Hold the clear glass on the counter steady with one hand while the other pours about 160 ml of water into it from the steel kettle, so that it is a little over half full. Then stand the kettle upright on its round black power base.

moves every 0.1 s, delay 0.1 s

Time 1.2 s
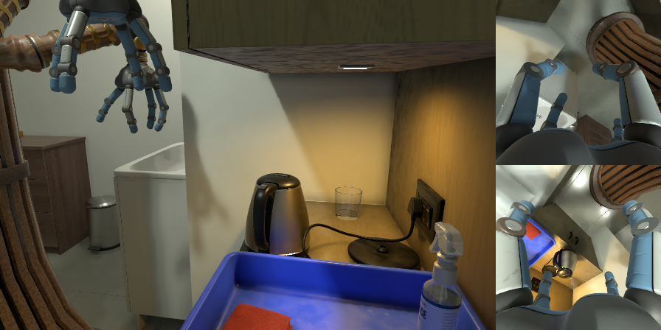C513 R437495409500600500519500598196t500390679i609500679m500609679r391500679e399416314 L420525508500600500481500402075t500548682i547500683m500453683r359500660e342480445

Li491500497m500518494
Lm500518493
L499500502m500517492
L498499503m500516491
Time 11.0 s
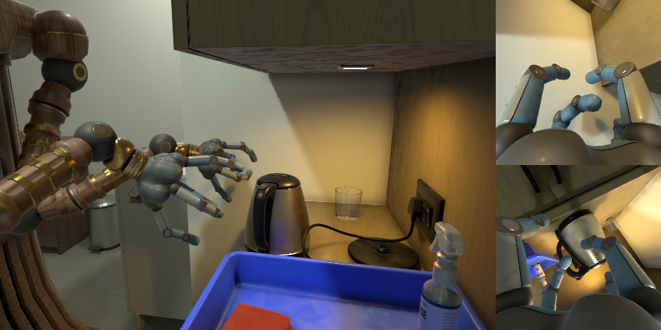C513 R481565430580557521552418524173t500417679i519500679m500609679r465500679e380551326 L502562519592528529519534408000t500532669i535500679m500526613r359500660e348580463

R513502496509511489500 L512480480507510485500
R513502494508511488500 L509481477505510485500
R511502493508511488500 L506482475504511485500
R509502491508511488500 L504483474504511486500
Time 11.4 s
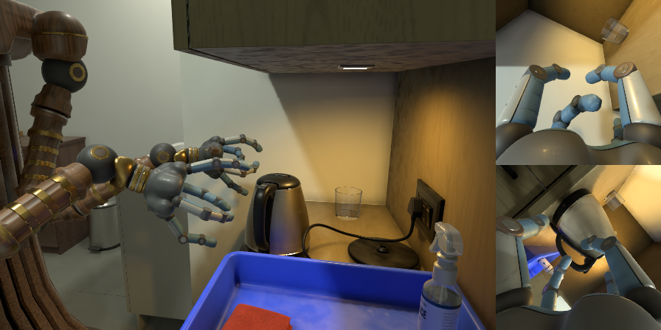C513 R487565428590542515541409507173t500417679i519500679m500609679r465500679e370566334 L507553510598507519515538409000t500532669i535500679m500526613r359500660e344587476

R508501489507511487500 L502484473504511486500
R506501488506510487500 L499485472503511486500
R504501488506510488500 L497487473502511487500
R502500490504508490500 L496489476501511489500
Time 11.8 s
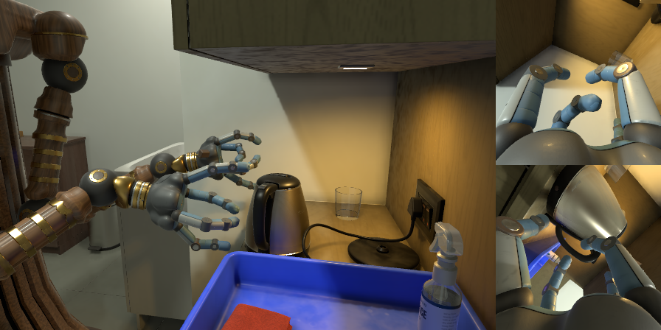C513 R492565421598521502521403490173t500417679i519500679m500609679r465500679e357578345 L508544495599483500507540409000t500532669i535500679m500526613r359500660e341592491

R501499493502505493500 L496491479501510490500
R501499495502504495500 L495492480501509491500
R500500497502503497500 L496494483500507493500
L497496488500505496500
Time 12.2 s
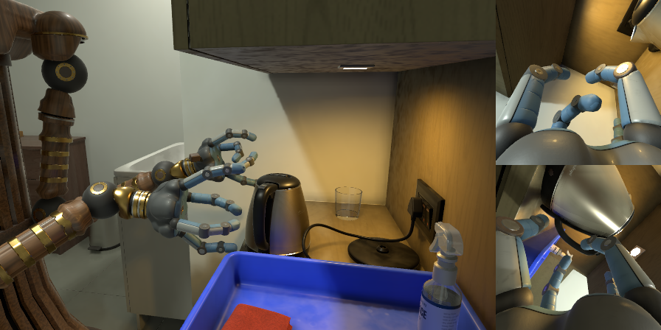C513 R493564418599511494510402484173t500417679i519500679m500609679r465500679e350584352 L506540485594469486500541409000t500532669i535500679m500526613r359500660e342596507

R499499500 L497497491500505497500
L497497490500505497500
L497497490500504497500
L497497491500504497500
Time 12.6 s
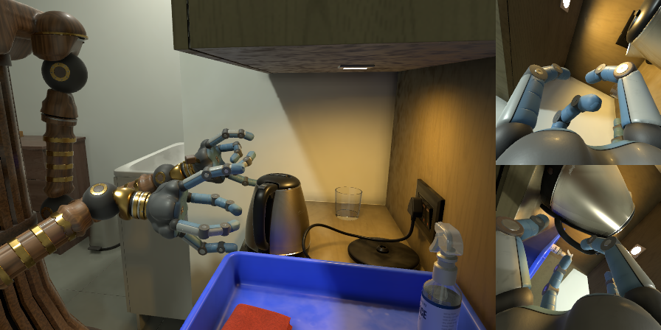C513 R493564418599511494509402484173t500417679i519500679m500609679r465500679e350584353 L505539480591464480495540409000t500532669i535500679m500526613r359500660e344597514

L499497490499505498500
L512497485498508501500e523503514
L527497481496512505500e539503510
L540498483495512510500e550501503
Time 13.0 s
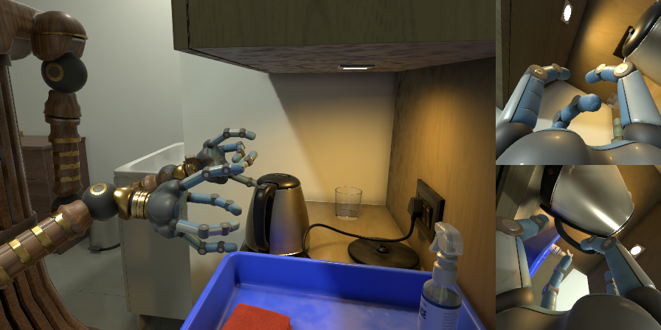C513 R492564418599511494509402484173t500417679i519500679m500609679r465500679e350584353 L508538473589463472486538409000t500532669i535500679m500526613r359500660e349598520

L548498489495510514500
L552499495495508516500
L552500497495506516500
L552502495496505516500
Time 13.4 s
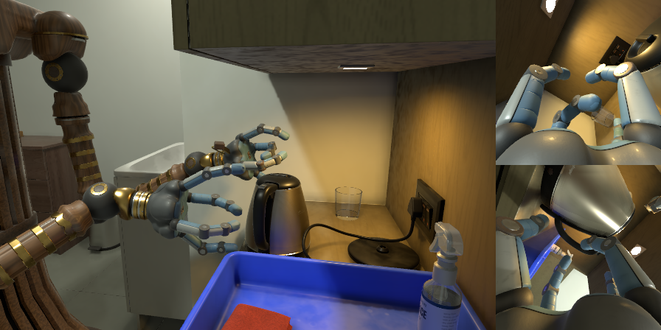C513 R493564418599511494510402484173t500417679i519500679m500609679r465500679e350584353 L530538467589478461466526409000t500532669i535500679m500526613r359500660e372597520

L552502494496505516500
L552503492496506515500
L551504489497506513500
L549505485498506511500
